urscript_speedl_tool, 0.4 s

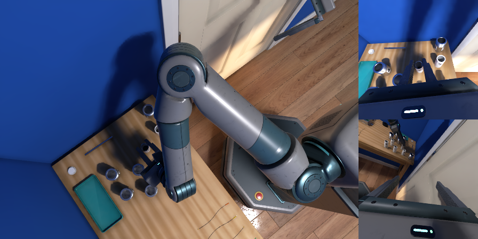R 273 762 476, -80 56 -23, -50 -40 77, 128. L -119 980 105, -49 71 50, 71 0 70, 29. Camera 1051, 0 98 20, 100 0 0

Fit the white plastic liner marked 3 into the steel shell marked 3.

speedl(in_tool([0.000, 0.000, 0.000, 0.00, 0.00, 0.00]), a=5) # right
rq_move(0) # right
speedl(in_tool([0.030, 0.001, -0.029, -0.02, 0.01, 0.04]), a=5) # left
rq_move(255) # left
